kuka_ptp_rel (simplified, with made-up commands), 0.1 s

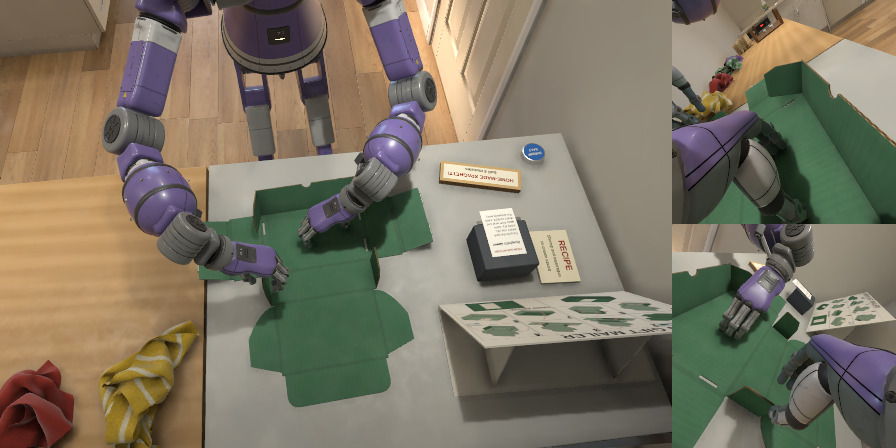R joints 78 30 -44 70 81 -77 -65, 590 -131 104, 14 0 -99, 7 100 1, 30, tips 15 25 124, 21 69 125, 4 70 125, -12 69 122. L joints 55 20 -37 91 62 -79 -49, 464 23 16, 1 -1 -100, -7 100 -1, 75, tips 16 0 124, 21 -91 125, 5 -90 124, -12 -92 122. Torso joints 445. Base. Camera 963 -50 1030, -45 9 -89, 21 98 -1

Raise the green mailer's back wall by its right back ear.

R: PTP_REL {A1 -0.57, A2 -0.13, A3 -0.02, A4 -0.50, A5 -0.13, A6 0.55, A7 -0.71}
R: GRIP(28.8)
R: SET_thumb({thumb_x 0.0, thumb_y 1.0, thumb_z 0.3})
R: SET_middle({middle_x 0.0, middle_y -1.5, middle_z 0.0})
R: SET_ring({ring_x 0.0, ring_y -1.0, ring_z 0.0})
L: GRIP(72.9)
